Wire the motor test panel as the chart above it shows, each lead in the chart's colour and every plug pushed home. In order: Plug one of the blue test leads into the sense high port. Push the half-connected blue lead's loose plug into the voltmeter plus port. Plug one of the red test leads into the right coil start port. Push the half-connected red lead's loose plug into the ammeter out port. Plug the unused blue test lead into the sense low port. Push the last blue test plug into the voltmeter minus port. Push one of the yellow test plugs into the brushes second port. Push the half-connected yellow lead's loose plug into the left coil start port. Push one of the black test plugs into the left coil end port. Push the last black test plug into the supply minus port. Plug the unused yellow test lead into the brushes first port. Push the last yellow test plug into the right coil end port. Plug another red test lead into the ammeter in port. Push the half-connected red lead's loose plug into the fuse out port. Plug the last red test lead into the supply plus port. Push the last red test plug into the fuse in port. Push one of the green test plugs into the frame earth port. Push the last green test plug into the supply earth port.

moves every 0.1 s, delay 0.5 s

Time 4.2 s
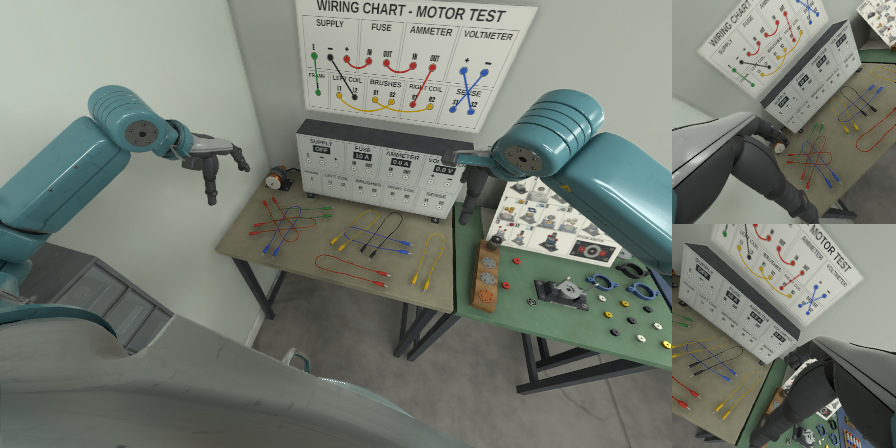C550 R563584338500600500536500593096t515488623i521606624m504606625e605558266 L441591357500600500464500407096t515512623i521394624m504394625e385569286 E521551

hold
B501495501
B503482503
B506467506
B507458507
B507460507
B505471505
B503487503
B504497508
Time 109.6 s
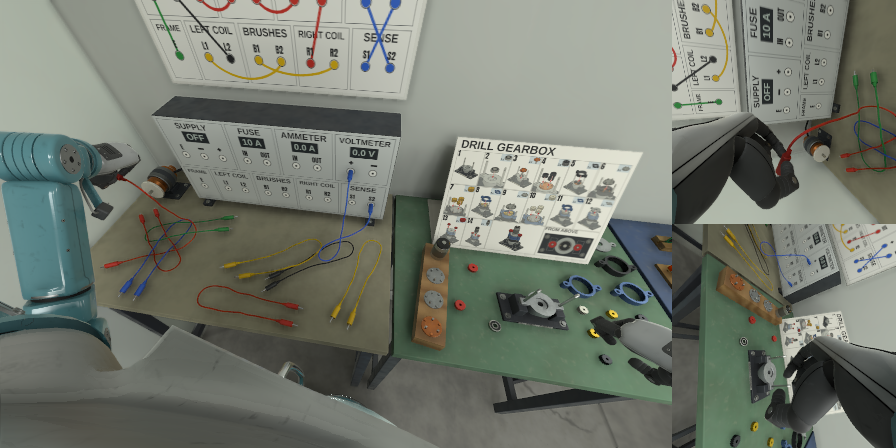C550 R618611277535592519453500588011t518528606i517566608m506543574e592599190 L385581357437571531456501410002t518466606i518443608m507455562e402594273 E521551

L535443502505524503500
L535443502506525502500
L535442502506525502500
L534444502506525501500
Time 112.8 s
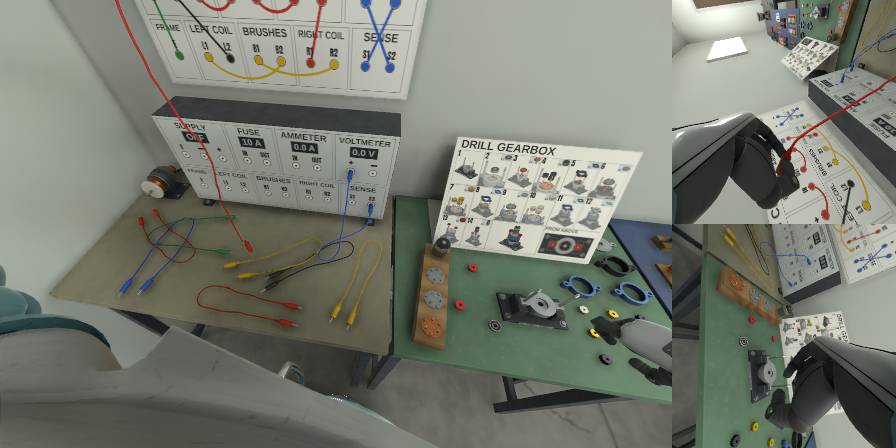C550 R618611277535592519453500588011t518528606i517566608m506543574e592599190 L433509361497549587400500496002t518466606i518443608m507455562e383543296 E521551

hold
hold
hold
hold
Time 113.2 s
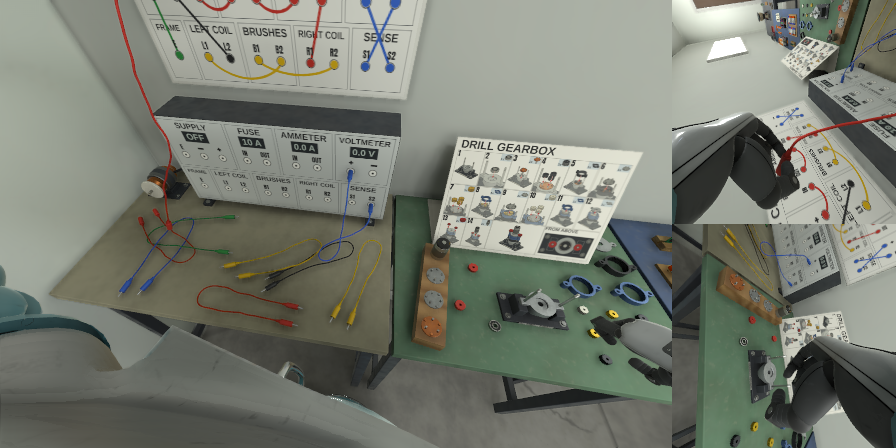C550 R618611277535592519453500588011t518528606i517566608m506543574e592599190 L433509361497549587400500496002t518466606i518443608m507455562e383543296 E521551

hold
hold
hold
hold
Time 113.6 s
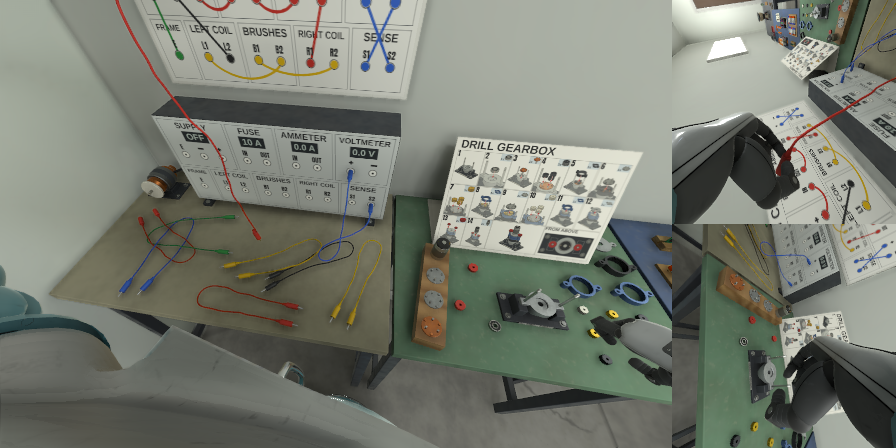C550 R618611277535592519453500588011t518528606i517566608m506543574e592599190 L433509361497549587400500496002t518466606i518443608m507455562e383543296 E521551

hold
hold
hold
hold
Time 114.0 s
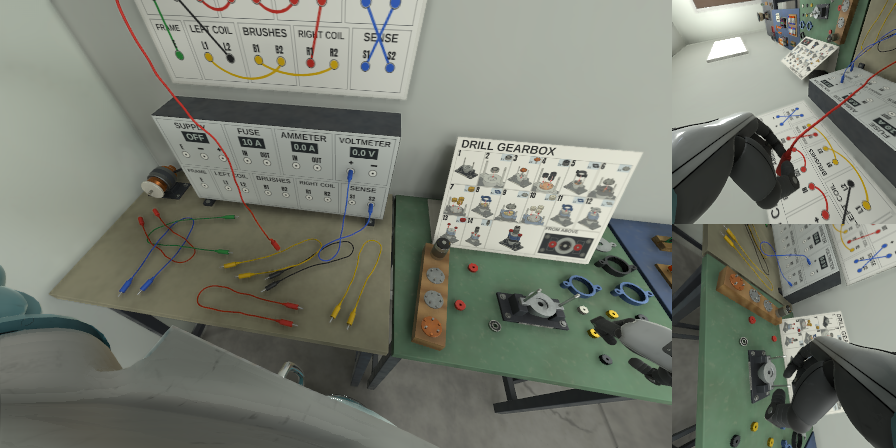C550 R618611277535592519453500588011t518528606i517566608m506543574e592599190 L433509361497549587400500496002t518466606i518443608m507455562e383543296 E521551

hold
hold
hold
hold
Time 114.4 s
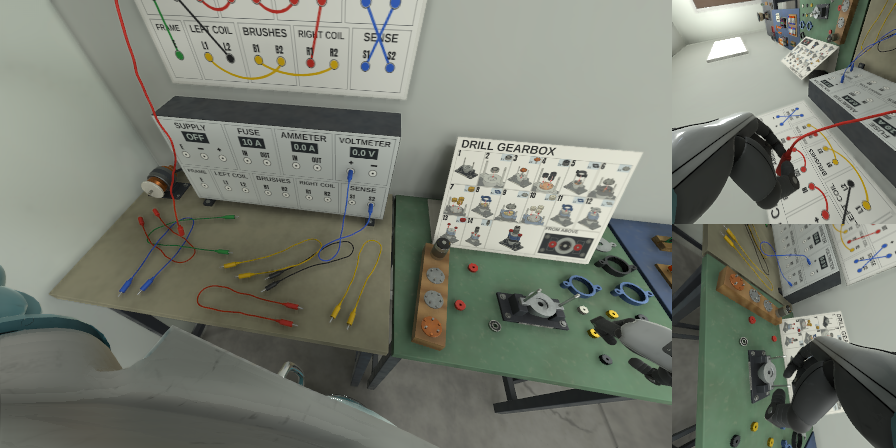C550 R618611277535592519453500588011t518528606i517566608m506543574e592599190 L433509361497549587400500496002t518466606i518443608m507455562e383543296 E521551

hold
hold
hold
hold
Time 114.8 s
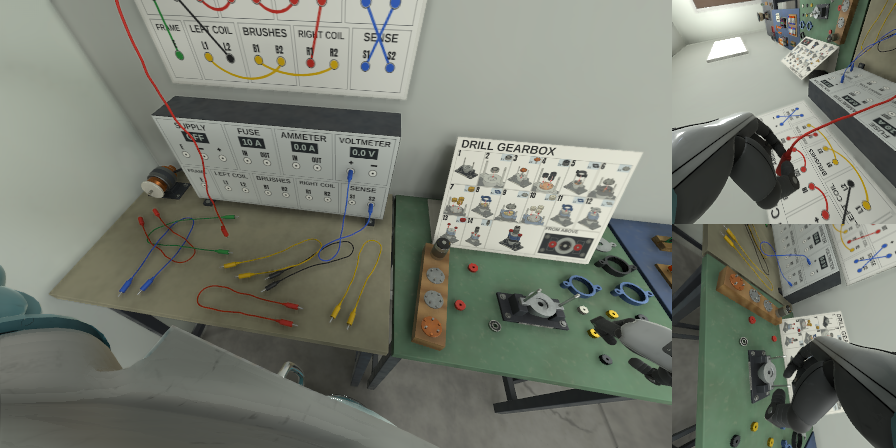C550 R618611277535592519453500588011t518528606i517566608m506543574e592599190 L433509361497549587400500496002t518466606i518443608m507455562e383543296 E521551

hold
hold
hold
hold
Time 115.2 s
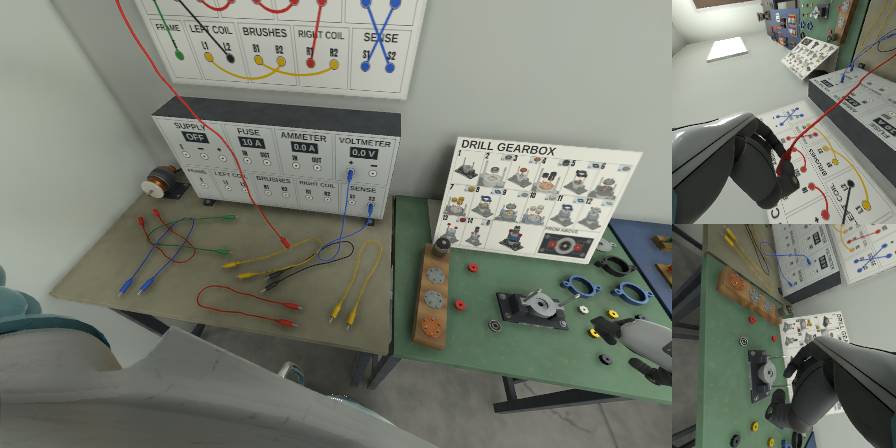C550 R618611277535592519453500588011t518528606i517566608m506543574e592599190 L433509361497549587400500496002t518466606i518443608m507455562e383543296 E521551

hold
hold
hold
hold
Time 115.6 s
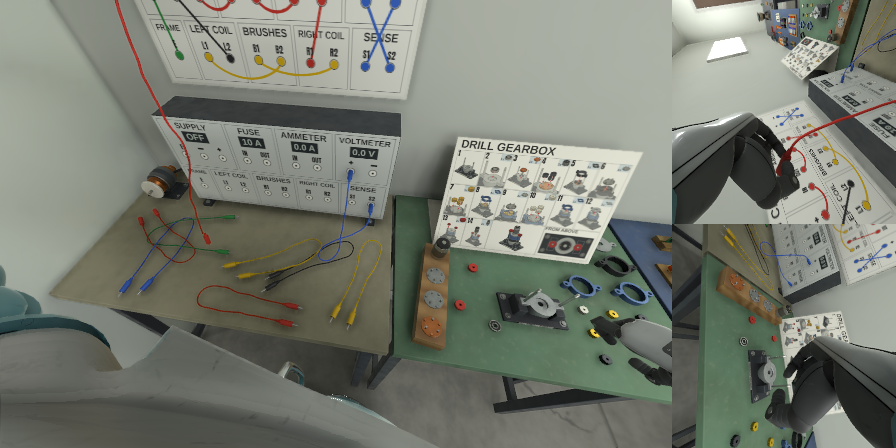C550 R618611277535592519453500588011t518528606i517566608m506543574e592599190 L433509361497549587400500496002t518466606i518443608m507455562e383543296 E521551

hold
hold
hold
hold
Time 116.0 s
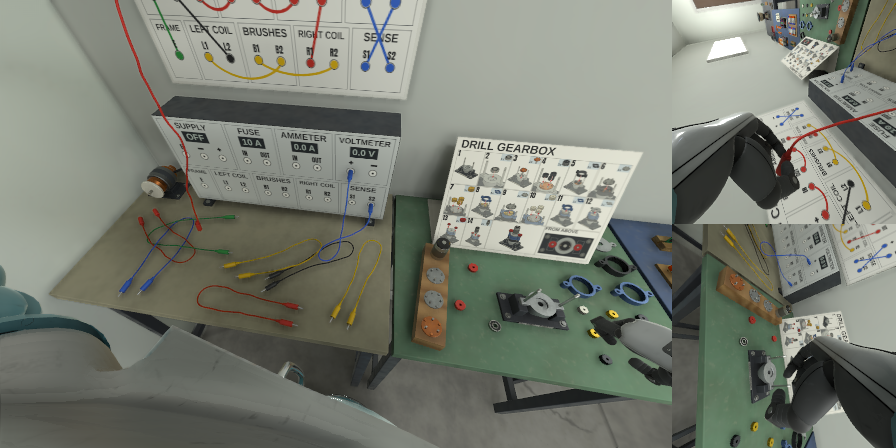C550 R618611277535592519453500588011t518528606i517566608m506543574e592599190 L433509361497549587400500496002t518466606i518443608m507455562e383543296 E521551

hold
Lt499495498
hold
hold
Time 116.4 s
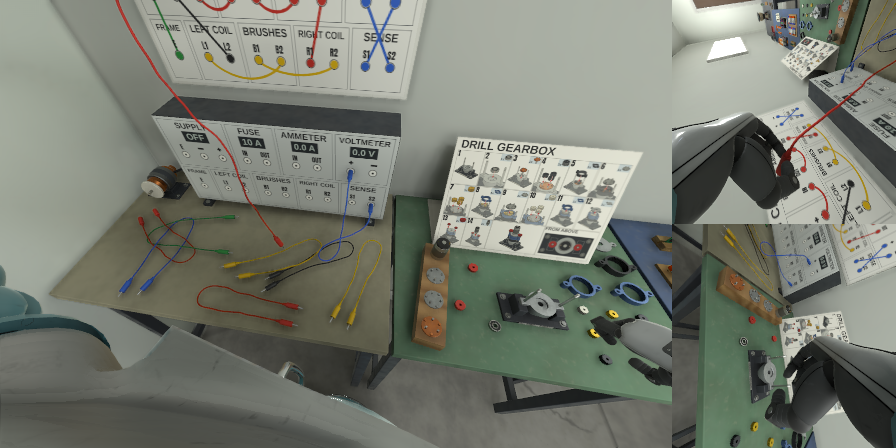C550 R618611277535592519453500588011t518528606i517566608m506543574e592599190 L433509361497549587400500496002t518466606i518443608m507455562e383543296 E521551

hold
hold
hold
hold
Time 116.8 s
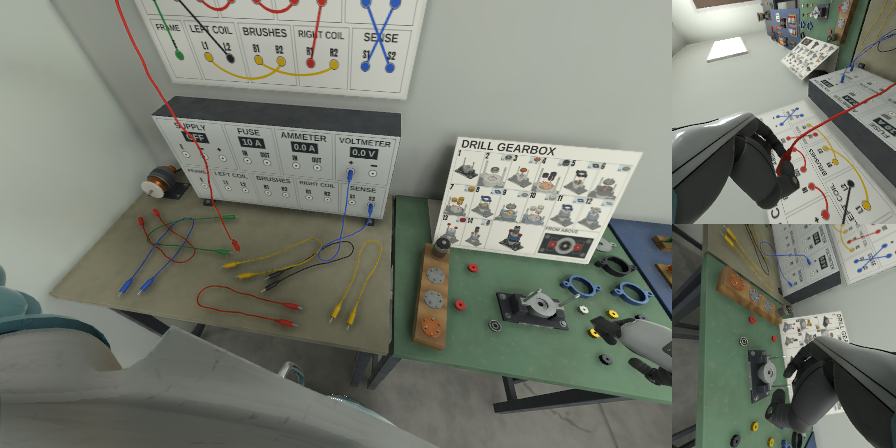C550 R618611277535592519453500588011t518528606i517566608m506543574e592599190 L433509361497549587400500496002t517466606i518443608m507455562e383543296 E521551

hold
hold
hold
hold
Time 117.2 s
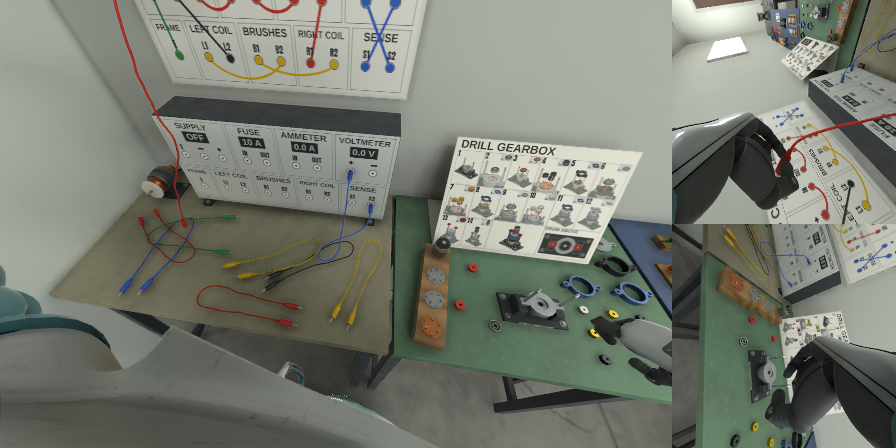C550 R618611277535592519453500588011t518528606i517566608m506543574e592599190 L433509361497549587400500496002t517466606i518443608m507455562e383543296 E521551

hold
hold
hold
hold
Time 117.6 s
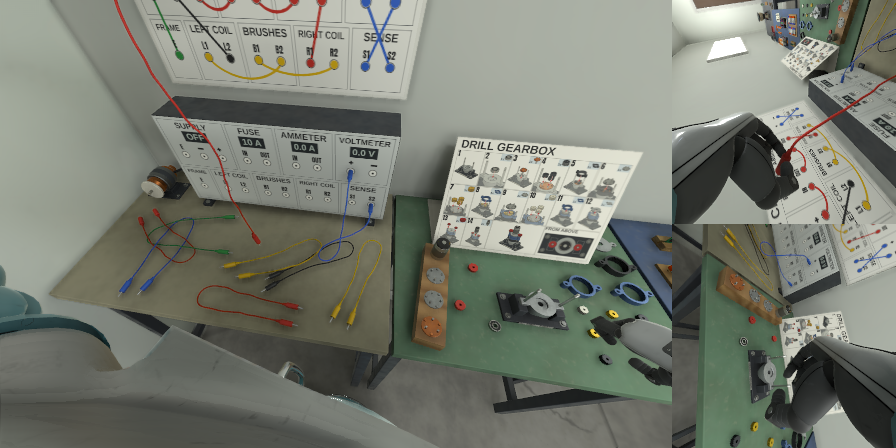C550 R618611277535592519453500588011t518528606i517566608m506543574e592599190 L433509361497549587400500496002t517466606i518443608m507455562e383543296 E521551

hold
hold
hold
hold
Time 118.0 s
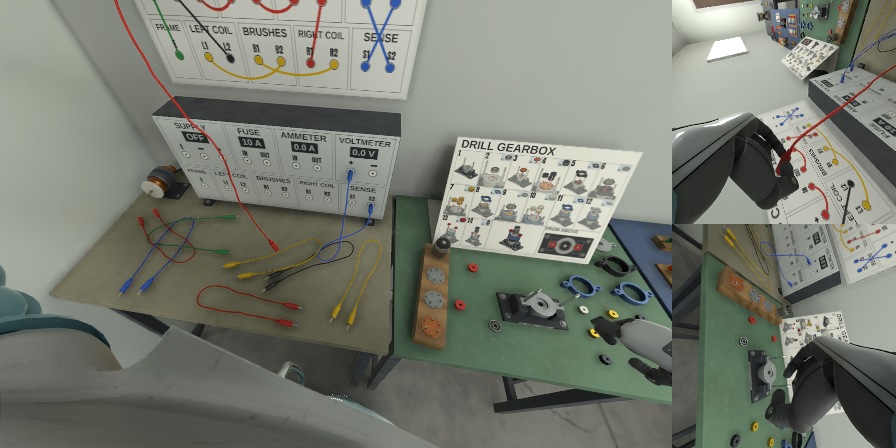C550 R618611277535592519453500588011t518528606i517566608m506543574e592599190 L433509361497549587400500496002t517466606i518443608m507455562e383543296 E521551

hold
hold
hold
hold
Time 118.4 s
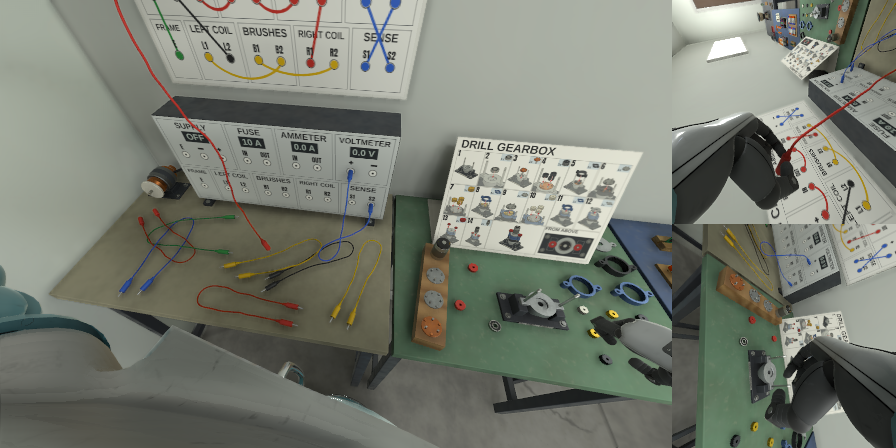C550 R618611277535592519453500588011t518528606i517566608m506543574e592599190 L433509361497549587400500496002t517466606i518443608m507455562e383543296 E521551

hold
hold
hold
L507500497501504500500
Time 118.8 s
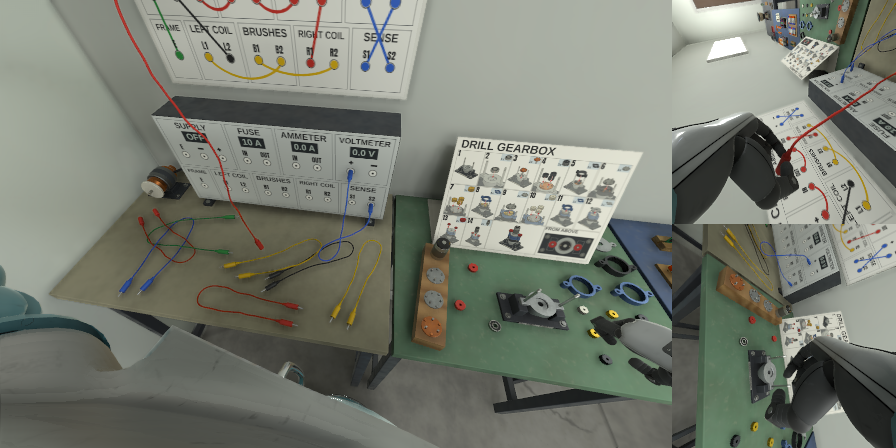C550 R618611277535592519453500588011t518528606i517566608m506543574e592599190 L433509361497549587400500496002t517466606i518443608m507455562e383543296 E521551

L515500493502509500500
L527500488504515499500
L537500483505521499500
L544500480506524499500t501495497i501504498
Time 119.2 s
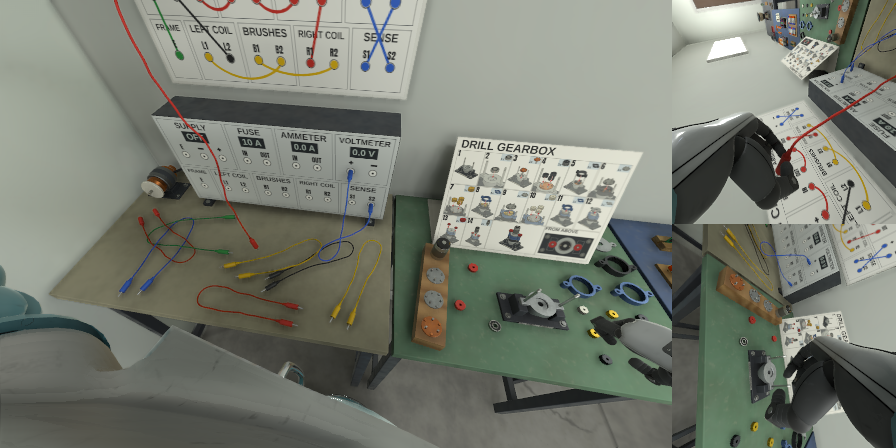C550 R618611277535592519453500588011t518528606i517566608m506543574e592599190 L433509361497549587400500496002t517466606i518443608m507455562e383543296 E521551

L546500480507526498500t501494497i501505498
L547500480507526497500t501493497i501506497
L547500480506526497500t501492496i501507496
L547500479506526496500t501495498i501505498
